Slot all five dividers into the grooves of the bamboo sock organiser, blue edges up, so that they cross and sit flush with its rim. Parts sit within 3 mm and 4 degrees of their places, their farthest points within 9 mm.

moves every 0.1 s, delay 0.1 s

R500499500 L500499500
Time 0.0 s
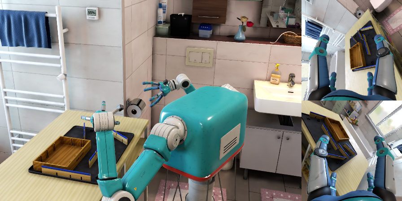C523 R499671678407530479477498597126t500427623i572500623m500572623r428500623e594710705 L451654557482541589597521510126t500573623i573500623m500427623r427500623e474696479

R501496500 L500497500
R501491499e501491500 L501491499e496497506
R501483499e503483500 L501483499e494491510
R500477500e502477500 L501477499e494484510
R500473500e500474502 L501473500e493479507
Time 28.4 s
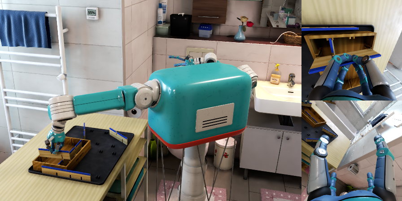C523 R536641704407530521521498598126t500427623i572500623m500572623r428500623e635678687 L385718601474596510416483449003t500507623i507500622m500490623r490500623e418631535

L504505498502500506500t499476482m499533472
L503505498t499476482m499533472
L503504499t499476482m499533472
L502502499t499476482m499533472
L502501499t499476482m498533472
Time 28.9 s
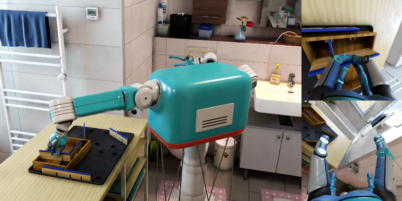C523 R536641704407530521521498598126t500427623i572500623m500572623r428500623e635678687 L386720601467594512418477448003t500507623i507500622m500490623r490500623e419632534

Lt499476482m498533472
Lt499476482m498533472
Lt499476482m498533472
Lt499476482m498533472
L501501499500501501500t499476482m498533472
L502503499500501504500t499476482m498533472
L502505499501501506500t499476482m498533472
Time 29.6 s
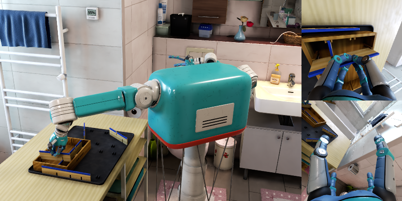C523 R536641704407530521521498598126t500427623i572500623m500572623r428500623e635678687 L386720601466593512417477449003t500507623i507500622m500490623r490500623e419633534

L502508498t499476482m498533472
L501510498t499476482m498533472
L501512499500500501500t499476482m498533472
L501512499t499476482m498533472
L500511499t499476482m498533472
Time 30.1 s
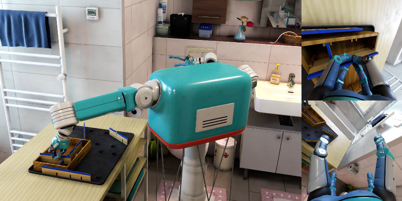C523 R536641704407530521521498598126t500427623i572500623m500572623r428500623e635678687 L387725601461591513418473449003t500507623i507500622m500490623r491500623e420638533

L499511499t499476482m498533472
L499510499t499476482m498533472
L500509499t499476482m498533472
L499509499t499476482m498533472
L499510499t499476482m498533472r532500473
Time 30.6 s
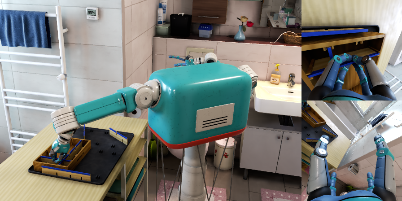C523 R536641704407530521521498598126t500427623i572500623m500572623r428500623e635678687 L387729601461591513419472449003t500507623i508500622m500490623r491500623e420643533

L500510499500500500500t499476482m498533472
Lt499481488i475500481m498527481r526500481
L499507499t500493497i491500495m499510495r510500495
L499504499t500501500i501500500m500499500r499500500
L499503499t500502500i502500500m500498500r498500500
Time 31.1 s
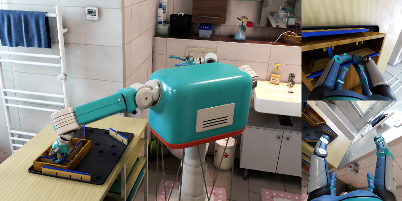C523 R536641704407530521521498598126t500427623i572500623m500572623r428500623e635678687 L387729601460591513419472449005t500508624i508500622m500490623r490500623e421643533

L499503499499500499500t500503499i503500500m500497500r497500500
Lt500503500i504500500m500496500r497500500
Lt500507499i506500500m500494500r495500500
Lt500507499i506500500m500494500r494500500
Lt500504500i503500501m500493501r497500500
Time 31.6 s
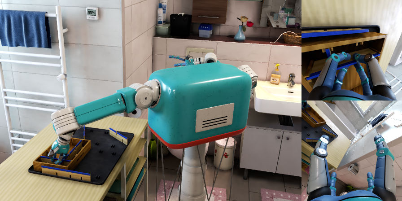C523 R536641704407530521521498598126t500427623i572500623m500572623r428500623e635678687 L386730601461591513419472449016t500515623i514500622m500486622r484500623e420643533

Lt500501500m500493501r501500500
L502500499500500500500t500499500r502500500
Lt500499500m500494501
hold
hold
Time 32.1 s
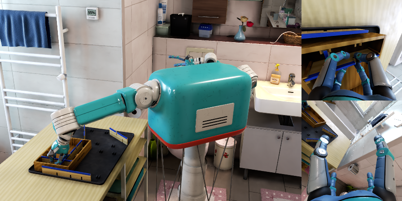C523 R536641704407530521521498598126t500427623i572500623m500572623r428500623e635678687 L386730601461591513419473449021t500516623i516500623m500481623r484500623e420643533

Lm500497501
hold
Lt500501500i501500500r499500500
hold
Lr498500500
L500497500r499500500
L500493500t500502500i503500500m500497500r498500500
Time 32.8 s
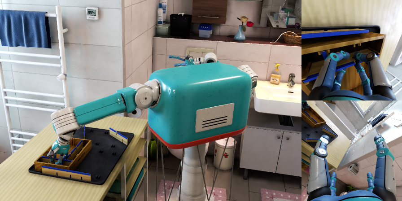C523 R536641704407530521521498598126t500427623i572500623m500572623r428500623e635678687 L387730601462591513418473449024t500517623i516500623m500479623r483500623e420643533

L500482500t500505500i505500500m500495500r495500500
L500470501m500499500e496471500
L501465505500502500500m500501500e495466504
L503468510499505499500i502500500e496473504
L505478520498510498500e497492507
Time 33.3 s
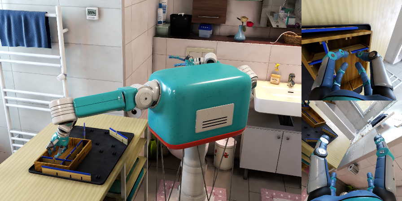C523 R536641704407530521521498598126t500427623i572500623m500572623r428500623e635678688 L387717603462592513417473452030t500522623i521500623m500478624r478500623e419630534

L508489531497514498500e495513514
L511497542496517497500
L513499549496519497500
L514499553497519498500
L515499554498519498500
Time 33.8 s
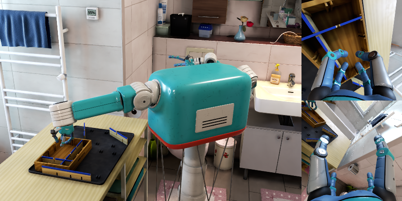C523 R536641704407530521521498598126t500427623i572500623m500572623r428500623e635678687 L393714626472594518405475482030t500522623i522500623m500478623r478500623e415643546

L515499554498519498500
L515500554499519498500
L515500554499519498500
L515499554499520499500
L514500554500520499500
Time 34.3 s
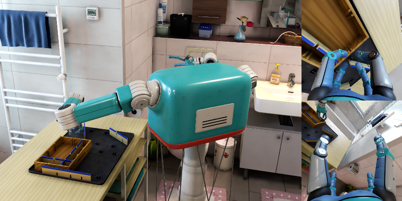C523 R536641704407530521522498598126t500427623i572500623m500572623r428500623e635678687 L400714656483596524404478518030t500522623i522500623m500478623r478500623e415655570

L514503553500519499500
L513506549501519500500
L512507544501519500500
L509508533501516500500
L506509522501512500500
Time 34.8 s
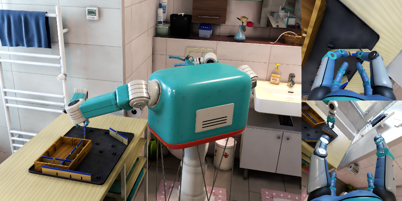C523 R536641704407530521522498598126t500427623i572500623m500572623r428500623e635678687 L406718681493596529416479549030t500522623i522500623m500478623r478500623e421659594

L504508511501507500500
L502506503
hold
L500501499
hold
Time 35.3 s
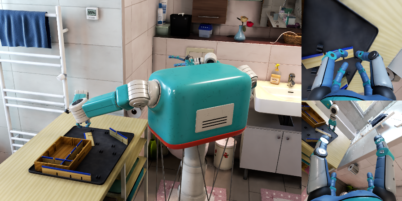C523 R536641704407530521521498598126t500427623i572500623m500572623r428500623e635678687 L407721684495595530419479554030t500522623i522500623m500478623r478500623e423660597

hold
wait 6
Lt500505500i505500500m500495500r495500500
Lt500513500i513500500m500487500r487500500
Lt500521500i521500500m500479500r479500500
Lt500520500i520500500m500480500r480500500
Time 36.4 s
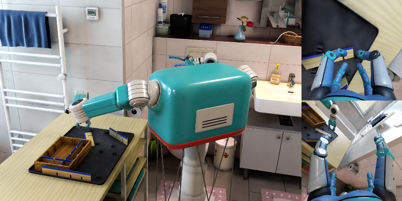C523 R536641704407530521521498598126t500427623i572500623m500572623r428500623e635678687 L407721684495595530419479554039t500526623i526500623m500474624r474500623e423661597

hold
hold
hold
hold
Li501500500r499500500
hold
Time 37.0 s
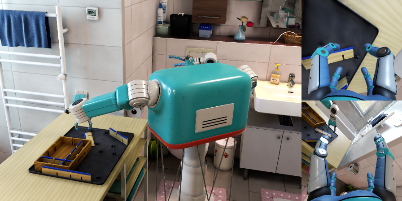C523 R536641704407530521521498598126t500427623i572500623m500572623r428500623e635678687 L407721684495595530419479554078t500546623i545500623m500455623r455500623e423661597

L501498499499500500500
L504498497496499499500
L507498495491497498500
L511499492486495497500
L513499490484495497500
L513499491485496497500
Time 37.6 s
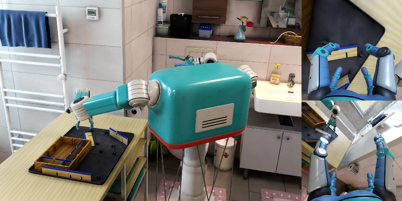C523 R536641704407530521521498598126t500427623i572500623m500572623r428500623e635678687 L411721682498599515416490553078t500546623i546500623m500455623r454500623e425659603

L509499493488496498500
L506500495493498499500
hold
hold
L500499500500500500500
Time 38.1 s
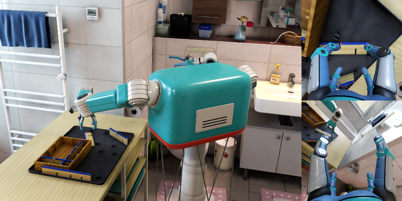C523 R536641704407530521521498598126t500427623i572500623m500572623r428500623e635678687 L414721679500600500413500550078t500546623i546500623m500455623r454500623e427658607

L500499500
hold
hold
L500501499
L500504499
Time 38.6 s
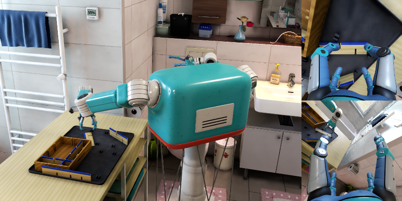C523 R536641704407530521521498598126t500427623i572500623m500572623r428500623e635678687 L414722679500600500413500550078t500546623i546500623m500455623r454500623e427658608

L500512500
L500519500500499499500
L500522500
L500521500
L500514499
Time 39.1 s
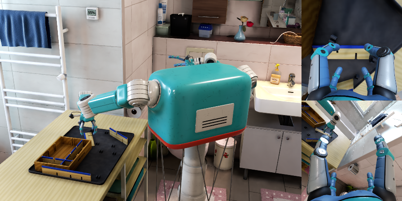C523 R536641704407530521521498598126t500427623i572500623m500572623r428500623e635678687 L414732679501600500413501549078t500546623i546500623m500455623r454500623e431662610

L500507499
hold
hold
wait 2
L501499499
L501501499
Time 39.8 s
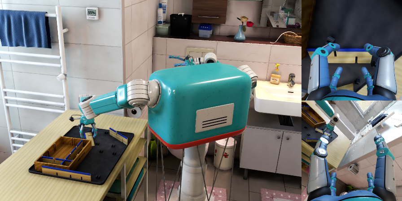C523 R536641704407530521521498598126t500427623i572500623m500572623r428500623e635678687 L414734679501600500413501549078t500546623i546500623m500455623r454500623e432662611

L500504499
L500504500
L500503500
L500502499
L500502499
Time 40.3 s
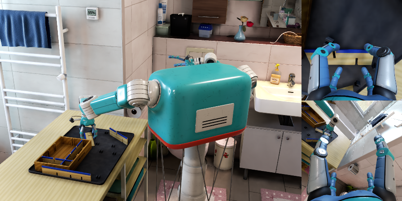C523 R536641704407530521521498598126t500427623i572500623m500572623r428500623e635678687 L414736680501600500413501549078t500546623i546500623m500455623r454500623e433663612

L501502499
L501502499
L500502499
L500499499m500499500
hold
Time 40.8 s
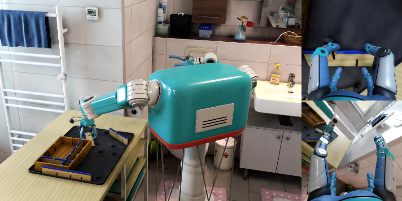C523 R536641704407530521521498598126t500427623i572500623m500572623r428500623e635678687 L414737679501600500413501549078t500546623i546500623m500455623r454500623e433663612

hold
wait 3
Lt500497500i498500500m500502500r503500500
Lt500495500i495500500m500505500r505500500
Lt500495500
Lt500495500i495500500m500505500r505500500
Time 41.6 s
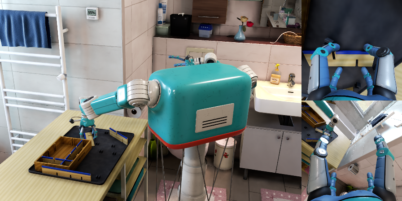C523 R536641704407530521521498598126t500427623i572500623m500572623r428500623e635678687 L414737679501600500413501549076t500544623i545500623m500455623r456500623e433663612

Lt500495500i495500500m500505500r505500500
Lt500495500i495500500m500505500r505500500
Lt500495500i495500500m500505500r505500500
Lt500501500i495500500m500502500r499500500
Lt500501500i495500500m500500499r499500500
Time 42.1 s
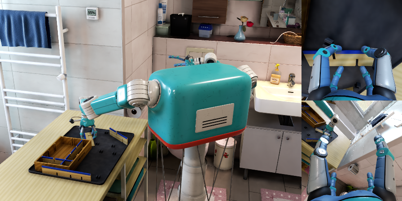C523 R536641704407530521521498598126t500427623i572500623m500572623r428500623e635678687 L414737679501600500413501549064t500538623i539500623m500460623r461500623e433663612

Lt500496499i496500499m500504499r505500499
Lt500491498i492500498m500510498r511500498
Li491500498
Lm500509499
Lt500494499i491500498m500509498r509500498
Li489500498m500511498r511500498
Lt500492498i488500497m500512497r512500497
Li487500497m500514497r513500497
L501500499
L501497499
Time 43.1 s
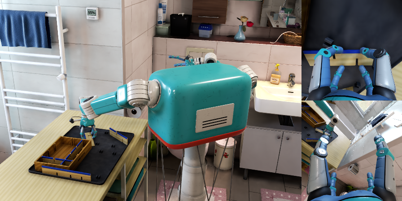C523 R536641704407530521521498598126t500427623i572500623m500572623r428500623e635678687 L414737679501600500413501549057t500534623i536500623m500464623r464500623e433663612

L500493499
L500481500
L500468500
L501460500500501500500
L500461500
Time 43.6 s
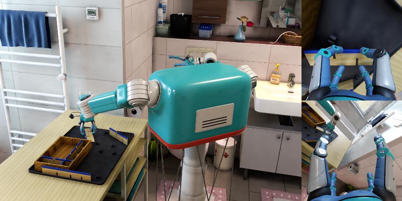C523 R536641704407530521521498598126t500427623i572500623m500572623r428500623e635678687 L414726679501600500413501550057t500535623i536500623m500464623r464500623e428659609

L500470499500505500500
L500482497500509500500
L499492493500514500500
L497497490500518499500
L496499486500519499500
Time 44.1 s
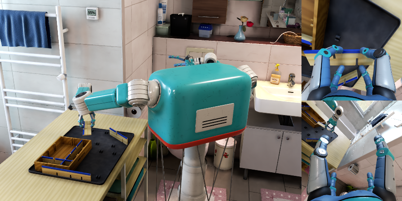C523 R536641704407530521521498598126t500427623i572500623m500572623r428500623e635678687 L413717678501600500422500563057t500535623i536500623m500464623r464500623e425655606

L495498483500519500500
L494498479500520500500
L493498477500520500500
L492499475500520500500
L492499473500520500500
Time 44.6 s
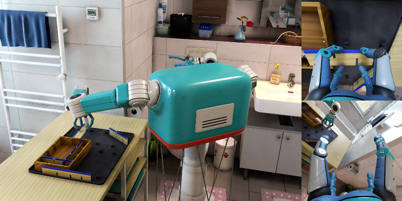C523 R536641704407530521521498598126t500427623i572500623m500572623r428500623e635678687 L410717667501600500450501587057t500535623i536500623m500464623r464500623e420654597

L491498472500519500500
L491498472500519500500
L492498472500520500500
L492498472500520500500
L491498472500519500500
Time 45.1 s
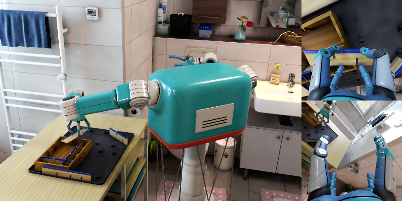C523 R536641704407530521521498598126t500427623i572500623m500572623r428500623e635678687 L406717651501600500489500599057t500535623i536500623m500464623r464500623e414650580

L491498472500519500500
L491498471500520500500
L491499471500520500500
L491499472500520500500
L491498472500520500500
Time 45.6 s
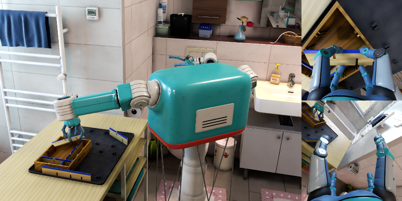C523 R536641704407530521521498598126t500427623i572500623m500572623r428500623e635678687 L401717636501600500525500597057t500535623i536500623m500464623r464500623e412644566

L492498472499520500500
L492498473499520500500
L492499474500519500500
L492499476500519500500
L493500479500520500500
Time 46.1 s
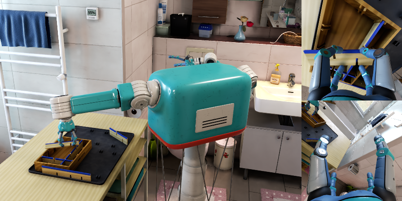C523 R536641704407530521521498598126t500427623i572500623m500572623r428500623e635678687 L397717623501600500555500583057t500535623i536500623m500464623r464500623e412639557

L494502482500520500500
L496504485500519500500
L497506489500519500500
L498505493500516500500
L499504496500511500500
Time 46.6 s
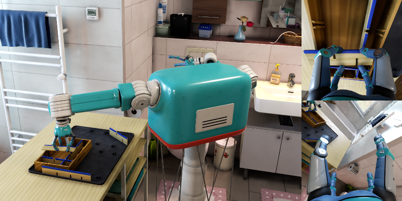C523 R536641704407530521521498598126t500427623i572500623m500572623r428500623e635678687 L395720615501600500582499557057t500535623i536500623m500464623r464500623e413636551

L500502497500506500500
L500501498
hold
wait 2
L500499500
L500501500
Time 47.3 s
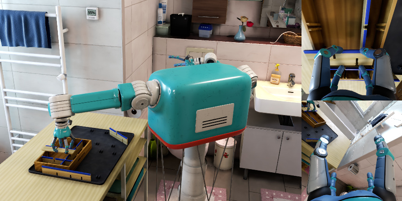C523 R536641704407530521521498598126t500427623i572500623m500572623r428500623e635678687 L395721614501600500585499552057t500535623i536500623m500464623r464500623e413636551

L500502500
L501503499
L501503499
L500502499
L500502500
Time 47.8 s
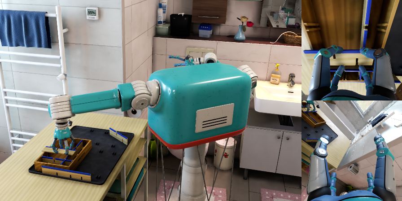C523 R536641704407530521521498598126t500427623i572500623m500572623r428500623e635678687 L395723614501600500585499552057t500535623i536500623m500464623r464500623e413637552

L500502500
L500502500
L500502499
L500499499
hold
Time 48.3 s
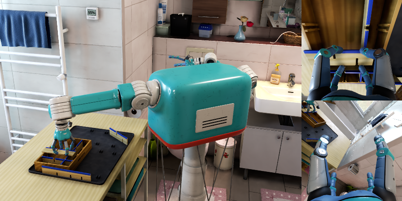C523 R536641704407530521521498598126t500427623i572500623m500572623r428500623e635678687 L395724615501600500585499552057t500535623i536500623m500464623r464500623e413638552

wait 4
Lm500513497
Lt500495499i491500498m500509498r509500498
Lt500503500i499500500m500501500r499500500
Lt500508500i506500500m500494500r493500500
Lt500509500i508500500m500492500r491500500
Lt500508500i508500500m500492500
Lt500503500i504500500m500496500r496500500
hold
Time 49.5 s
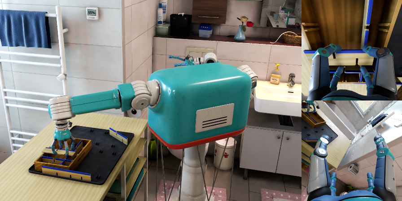C523 R536641704407530521521498598126t500427623i572500623m500572623r428500623e635678687 L394724614501600500585499552072t500543623i542500623m500458623r458500623e413638552

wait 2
L501498500
L501495500
L500491499
L500486499499498501500
L500482500499495501500t500497500i497500500m500503500r503500500
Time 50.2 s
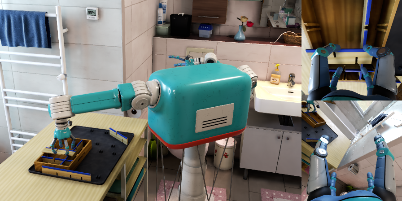C523 R536641704407530521521498598126t500427623i572500623m500572623r428500623e635678687 L395721614500600499585500553074t500544623i543500623m500457623r456500623e413636551

L500484501498490501500t500488500i488500500m500512500r512500500
L501491500497485501500
L501497500496482501500t500489500i488500500m500512500r512500500
L500499500496481502500t500499500i497500500m500503500r502500500
L500499501496480503500t500495499i492500498m500508498r507500498
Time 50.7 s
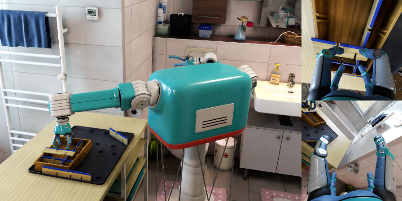C523 R536641704407530521521498598126t500427623i572500623m500572623r428500623e635678687 L395717615499600494570505571049t500531623i532500623m500468623r468500623e413635552

L500498501496481503500t500496500i496500500m500504500r504500500
L500499501496481503500t500496500
L500500500496481503500t500501501i501500501m500499501r499500501
L500499501496481504500t500497500i494500499m500505499r505500499
L500499501496481504500t500499500i499500500m500501500r501500500
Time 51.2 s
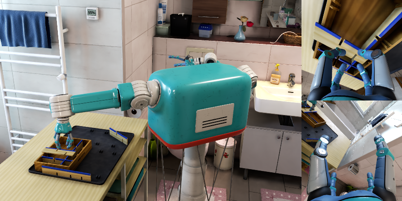C523 R536641704407530521521498598126t500427623i572500623m500572623r428500623e635678687 L394717615497599485540514590043t500528623i528500623m500472623r472500623e412637556

L500499501497481504500t500497499i496500499m500504499r504500499
L500499502497481505500t500500501i502500501m500499501r499500501
L500499502497482505500t500500501
L500499502497482506500r499500501
L500498502497481506500i501500500m500499500
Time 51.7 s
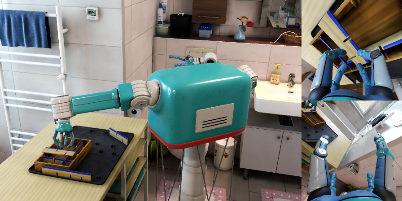C523 R536641704407530521521498598126t500427623i572500623m500572623r428500623e635678687 L394717616495597477502523597039t500526623i526500623m500474623r473500623e412641561

L500499501497481506500
L499499501496482506500
L500499502497482506500
L500499502497482507500
L500499501497482507500
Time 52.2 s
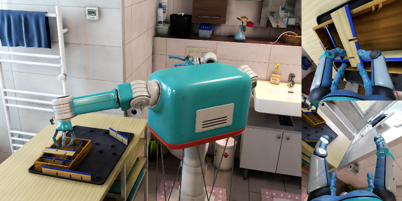C523 R536641704407530521521498598126t500427623i572500623m500572623r428500623e635678687 L393717617493595468466528590040t500526623i527500623m500473623r473500623e412644566

L500499502497482508500
L500499502498482508500
L500499501498482508500
L499499501497482508500
L500499502497483509500
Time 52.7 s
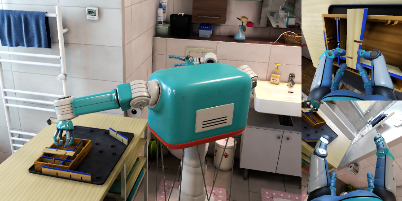C523 R536641704407530521521498598126t500427623i572500623m500572623r428500623e635678687 L393717618492591460434525571040t500526623i527500623m500473623r473500623e413646571

L500499502498483509500
L500499501498483509500
L500499501498483510500
L500499501498483510500
L500499502498483510500
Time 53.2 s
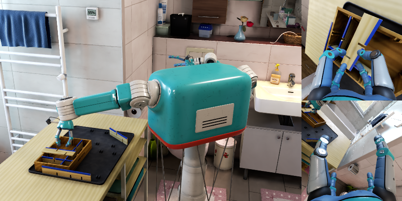C523 R536641704407530521521498598126t500427623i572500623m500572623r428500623e635678687 L393717619490588454414515548040t500526623i527500623m500473623r473500623e413649574

L500499502498484510500
L499499502498484511500
L500499501498484511500
L500499501498484511500
L500499501498484511500e501497511
